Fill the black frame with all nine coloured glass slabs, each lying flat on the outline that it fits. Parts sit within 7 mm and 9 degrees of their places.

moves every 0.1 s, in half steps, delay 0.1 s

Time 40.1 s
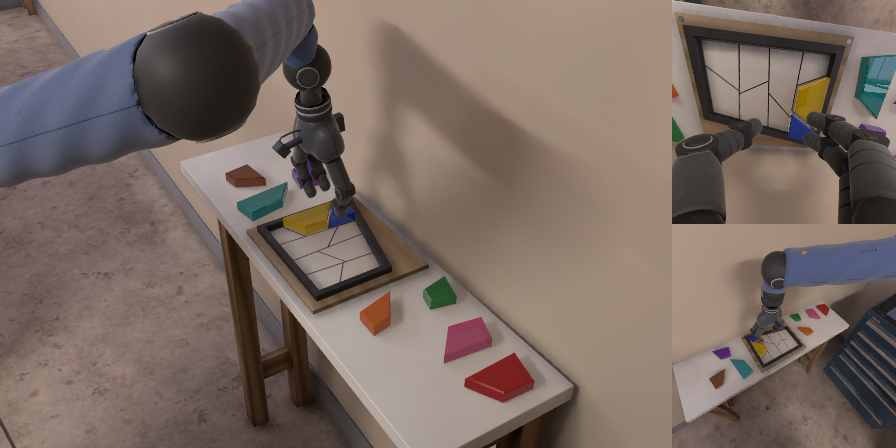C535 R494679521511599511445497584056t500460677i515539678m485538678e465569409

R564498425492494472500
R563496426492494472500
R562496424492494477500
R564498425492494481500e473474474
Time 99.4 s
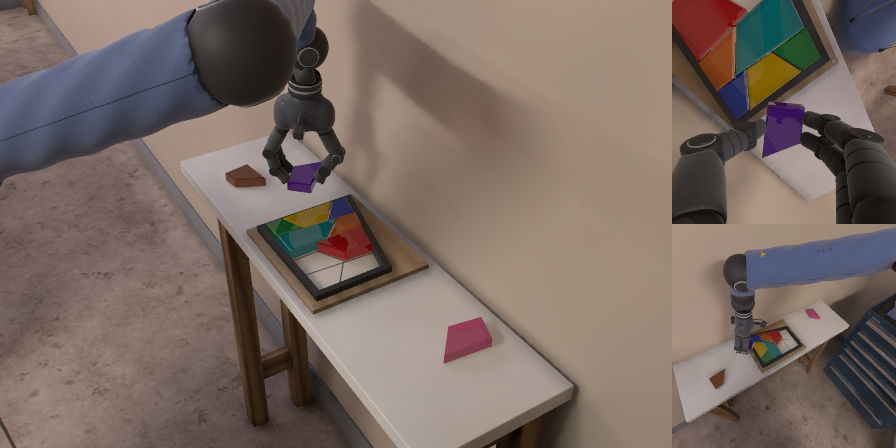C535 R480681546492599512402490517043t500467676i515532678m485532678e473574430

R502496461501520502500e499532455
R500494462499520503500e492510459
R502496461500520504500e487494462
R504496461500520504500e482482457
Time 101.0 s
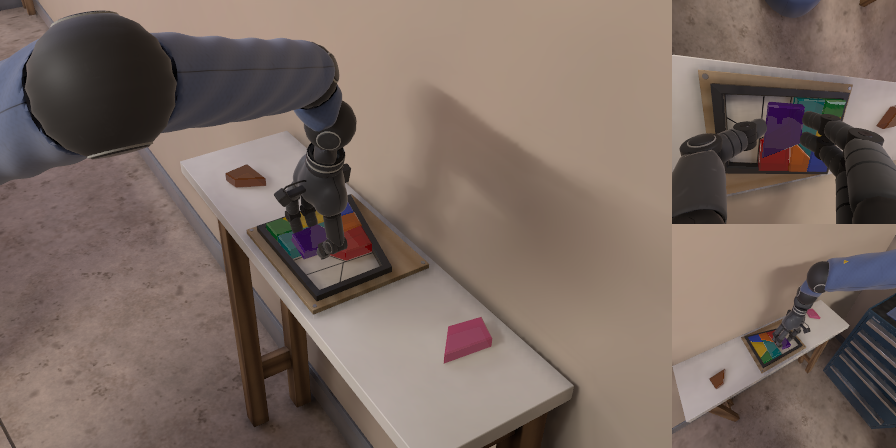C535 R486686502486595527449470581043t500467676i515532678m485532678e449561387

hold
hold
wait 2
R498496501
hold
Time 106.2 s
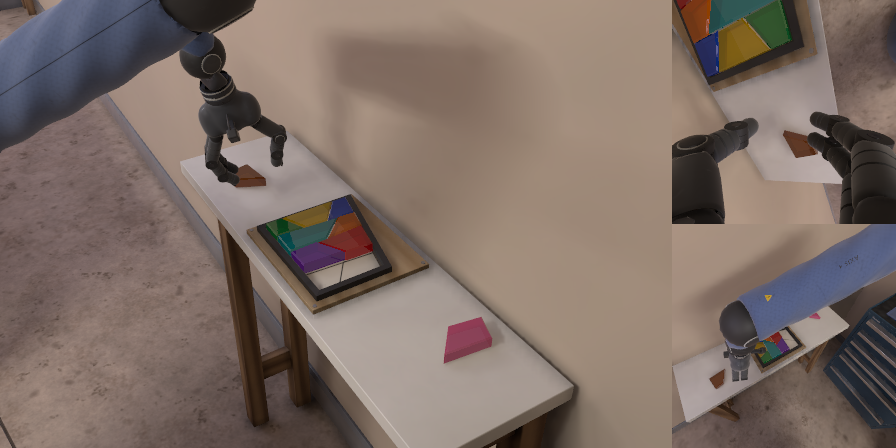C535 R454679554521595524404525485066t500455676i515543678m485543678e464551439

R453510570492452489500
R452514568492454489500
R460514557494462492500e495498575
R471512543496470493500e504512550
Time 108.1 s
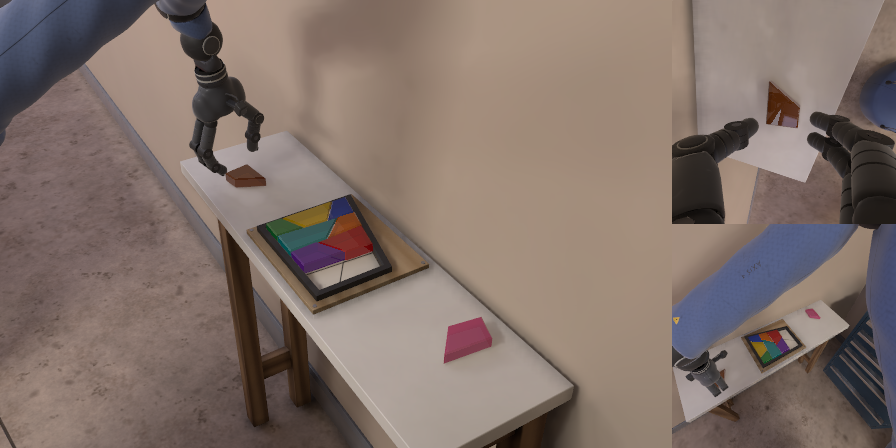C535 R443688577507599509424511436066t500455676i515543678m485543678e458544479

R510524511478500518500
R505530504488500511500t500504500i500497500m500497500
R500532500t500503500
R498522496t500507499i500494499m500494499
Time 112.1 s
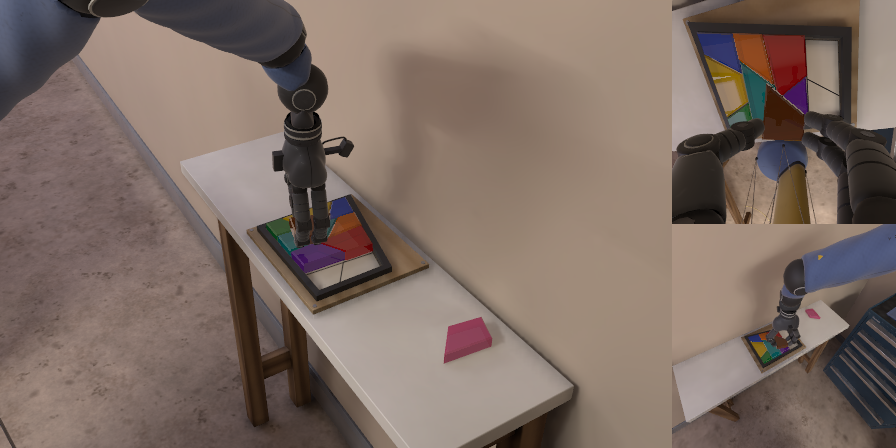C535 R483682503494600508532509406049t500463676i515535678m485535678e447539411

R530516432503472496500e490510469
R522514452501480497500e501516477
R513510473501488497500
R504502486
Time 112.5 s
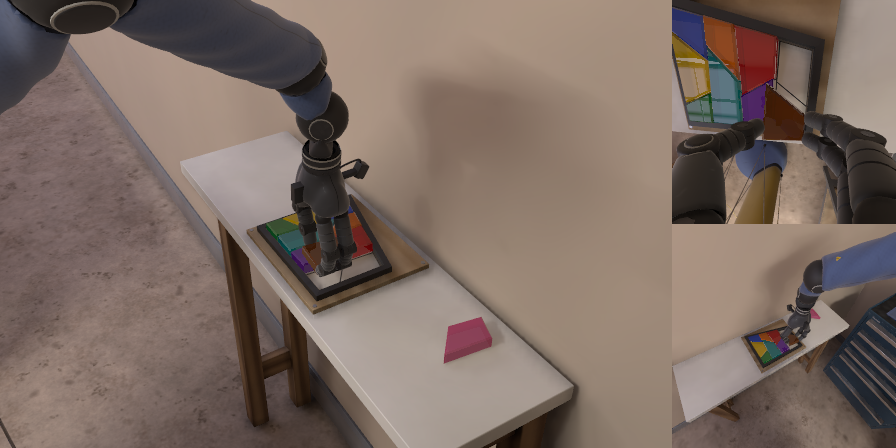C535 R490686490495599510550511414049t500463676i515535678m485535678e443539402

hold
R497494499
hold
R499496498500500500500
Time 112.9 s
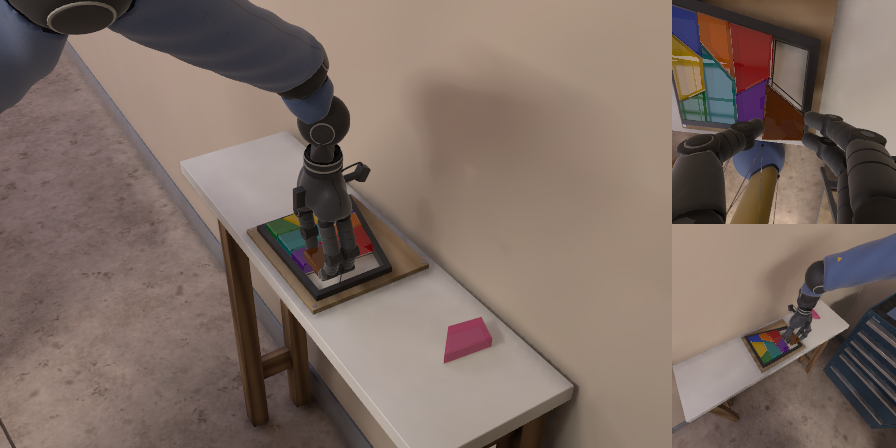C535 R490687489495599510550511414049t500463676i515535678m485535678e443539402

R497498499
R496504500
R494512501500500496500
R495514498
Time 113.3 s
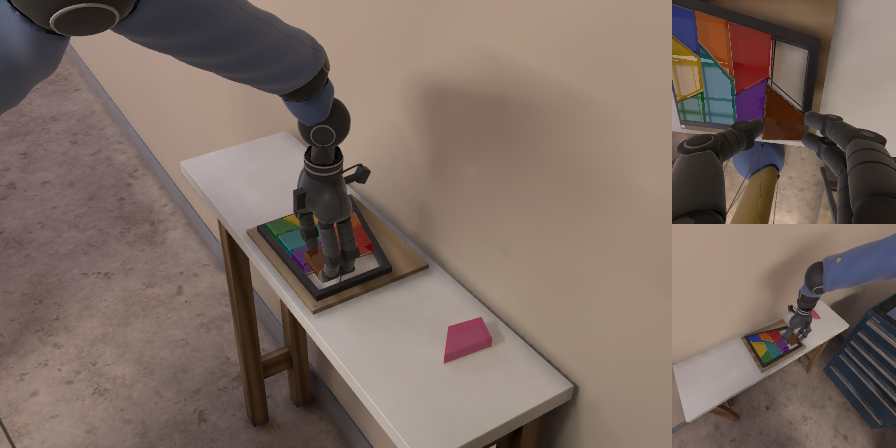C535 R490688490496599509550510414049t500463676i515535678m485535678e444540402

R496512497
R497508499
R497508499
R497504499
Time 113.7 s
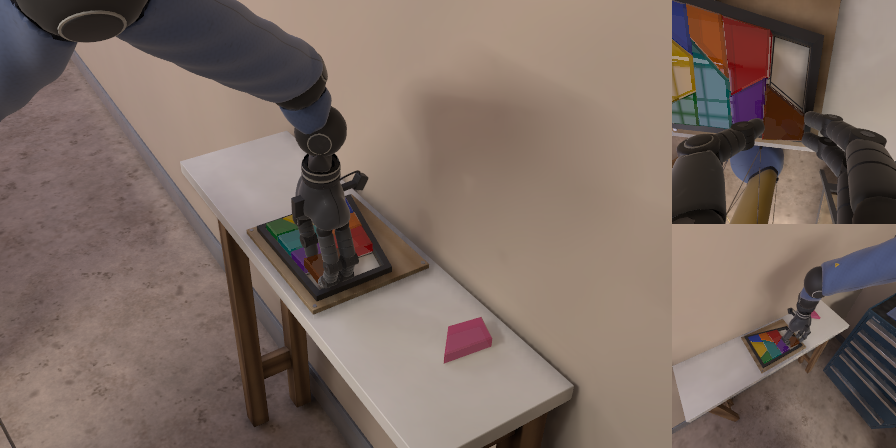C535 R490692490496599509550510414049t500463676i515535678m485535678e445541403

R497502499t500518496i500486497m500486497
Rt500507499i500494499m500495499
Rt500499500i500501500m500501500
Rt500498500i500502500m500502500
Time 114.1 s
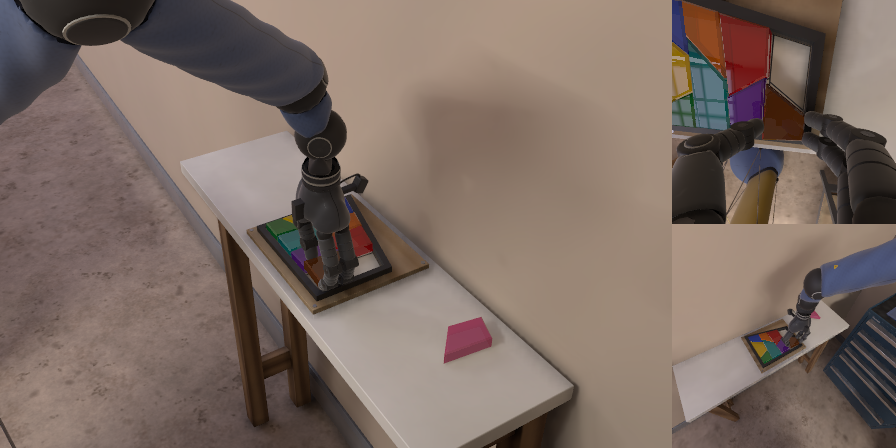C535 R490692490496599509550510414051t500462676i515536678m485536678e446542403

Rt500497500i500503500m500503500
Ri500503500
Ri500503500m500503500
Rt500499500
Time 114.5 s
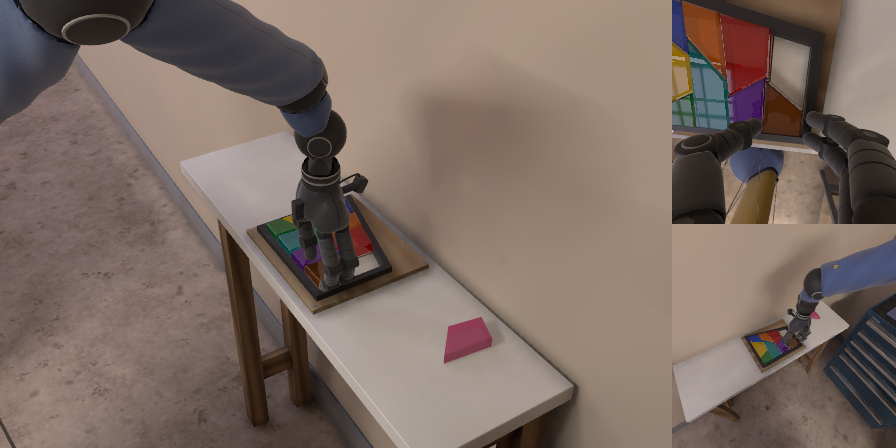C535 R490692490497599509550510414058t500459676i515539678m485540678e445542403

Rt500499500
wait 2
R497478499501502497500
R500458496499502494500t500498500i500502500m500502500
R511442487498502488500
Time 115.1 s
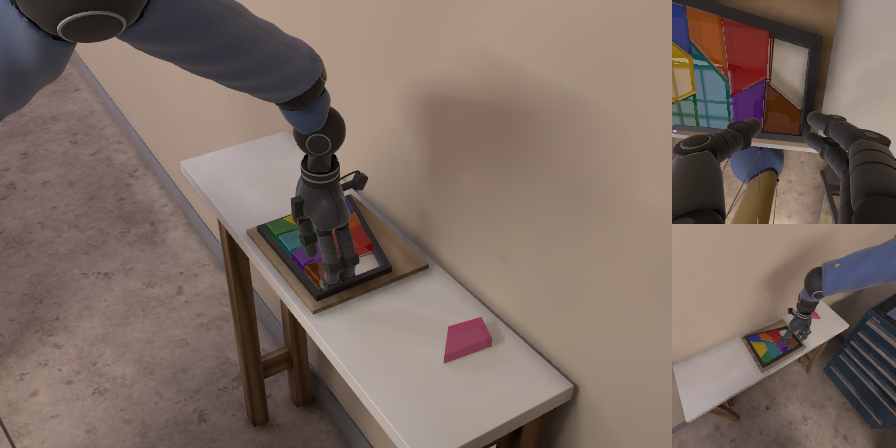C535 R490690490498600510550509414059t500459676i515540678m485540678e444541402

R528440476495502482500m500501500
R550454462494504476500
R567474451494504472500
R575490445493506470500
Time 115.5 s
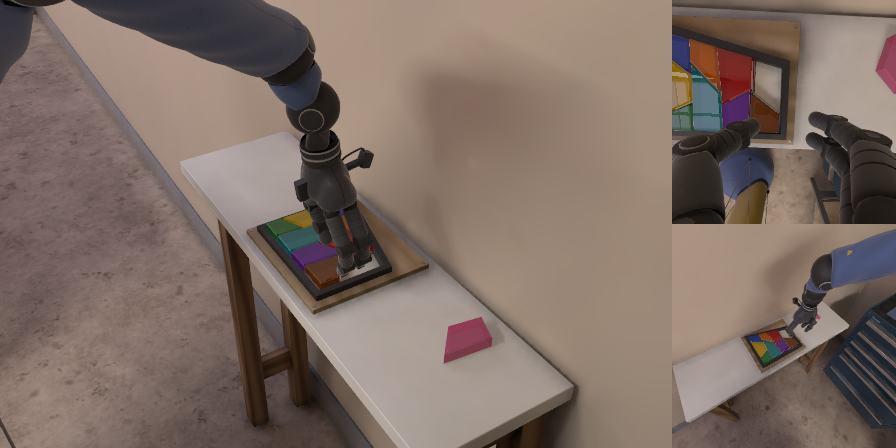C535 R501679482516599505548497412062t500457676i515541678m485541678e436532401

R576496442493506470500
R574500443495506473500
R576500442496506480500
R577502441497504486500
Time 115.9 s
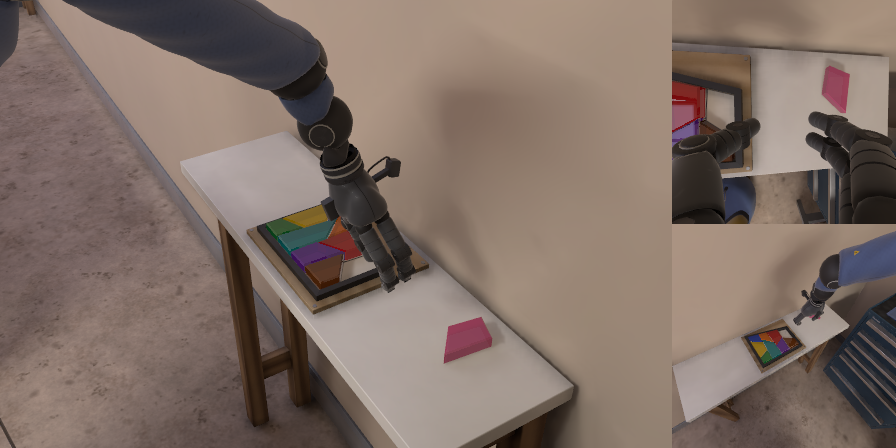C535 R518679470533594501542486411062t500457676i515541678m485541678e434531400

R577508444500504491500
R571514446501504497500
R567516451502504499500
R552514461501504497500
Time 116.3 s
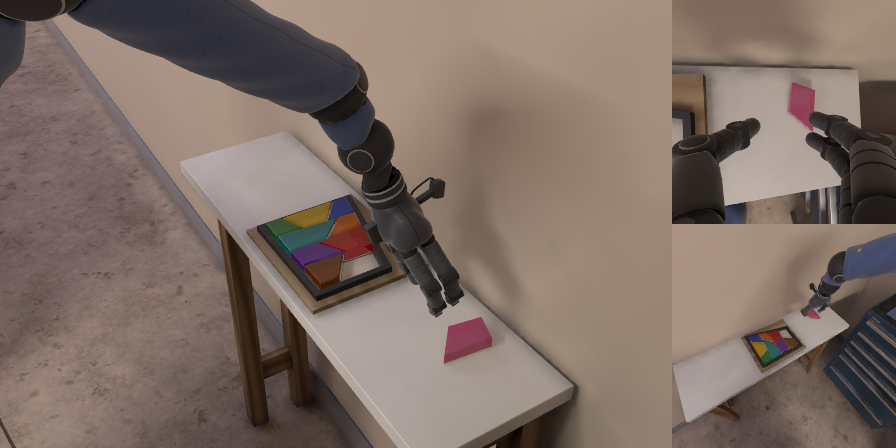C535 R533682460535593500540485410062t500457676i515541678m485541678e437535398

R535512472
R518504483
R507500492
hold
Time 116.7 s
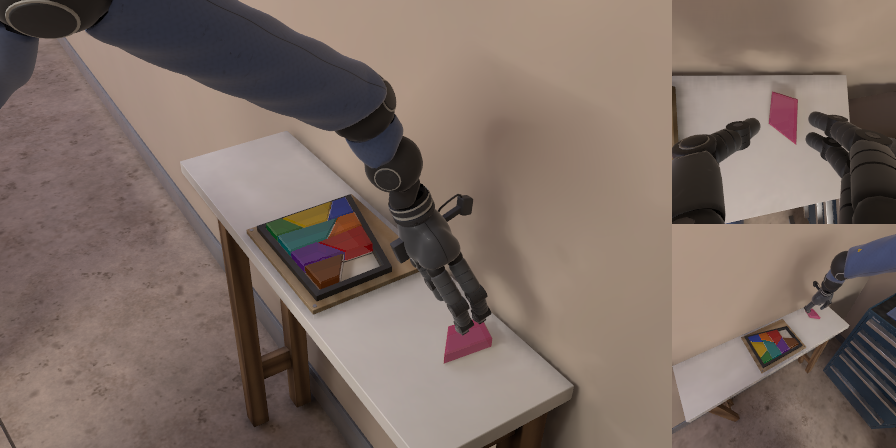C535 R541684454536593500539485409062t500457676i515541678m485541678e439538398

R497498499
hold
hold
R506502499500500513500
R513508500498500526500
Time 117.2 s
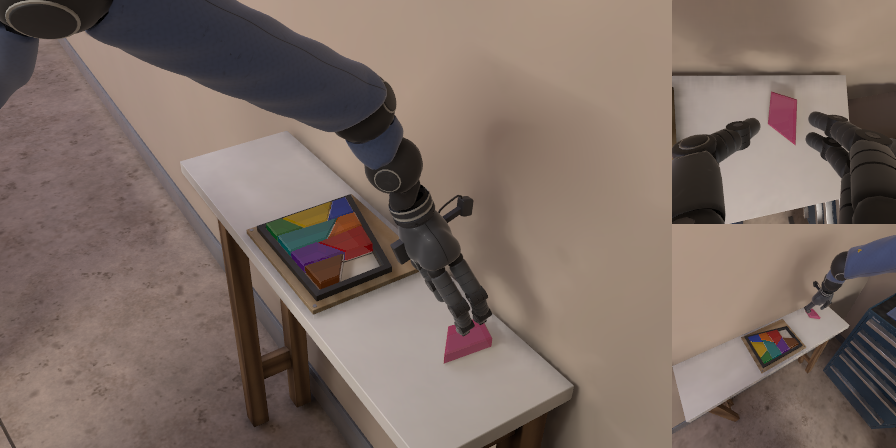C535 R541685454536593500539485409062t500457676i515541678m485541678e440538398

R519516501497502533500
R517522502497502533500
R515522503498500530500
R514524501499500528500
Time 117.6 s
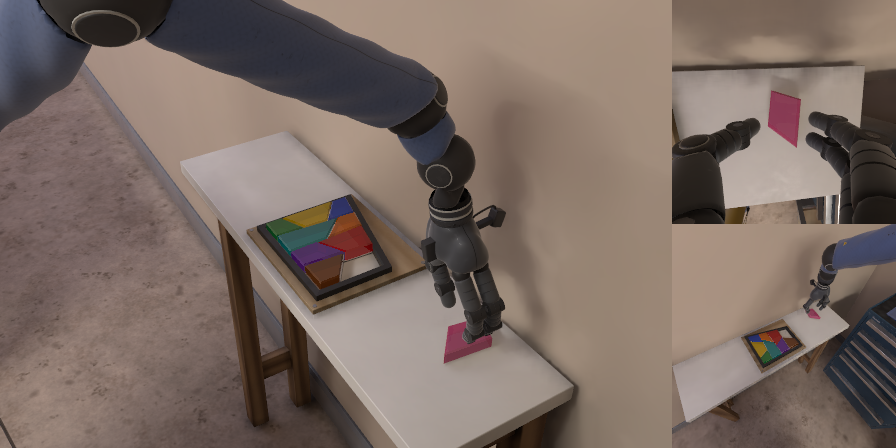C535 R545690455510600498541494409062t500457676i515541678m485541678e451545409

R508530498499500519500t500504500i500497500m500497500
R501534497t500503500
R497524499t500507499i500494499m500494499
R495510498t500501500i500499500m500499500
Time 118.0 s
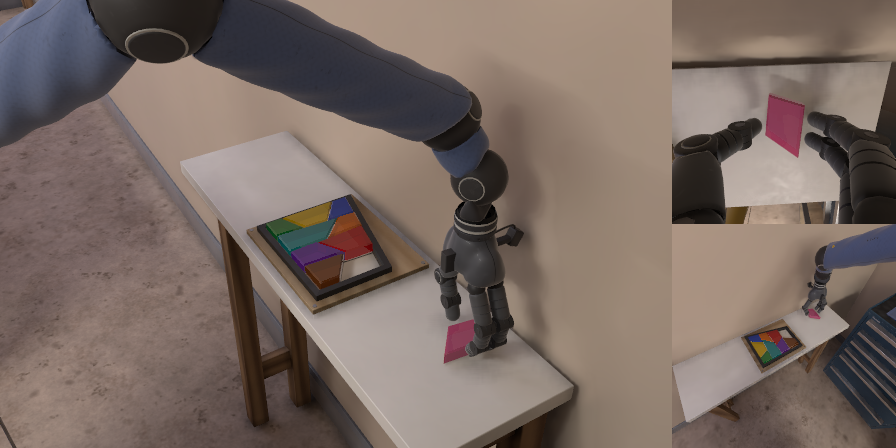C535 R546697454501600497541497409055t500461676i515538678m485538678e457551413

R496500497
hold
hold
Rt500504500i500496500m500496500
Ri500495500m500495500
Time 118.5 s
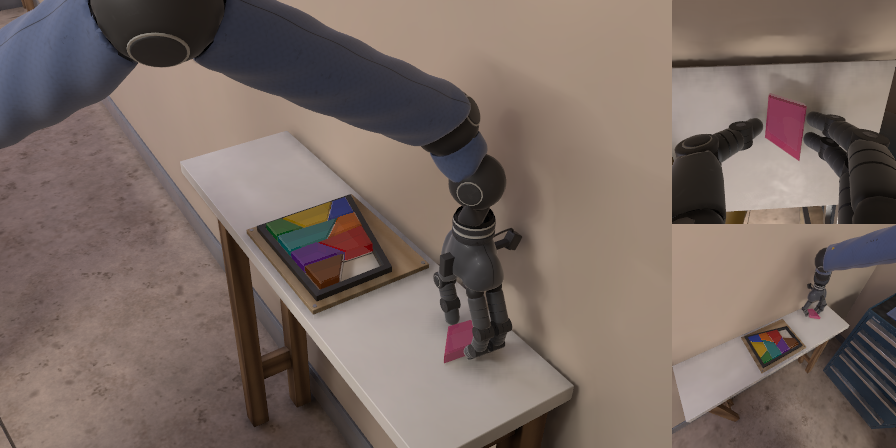C535 R546698454501600497541497409055t500461676i515538678m485538678e457551413

Rt500505500i500495500m500495500
R497496499t500501500i500499500m500499500
Rt500510497i500493498m500493498
Rt500521494i500485496m500485496
Rt500528490i500479494m500479494
hold
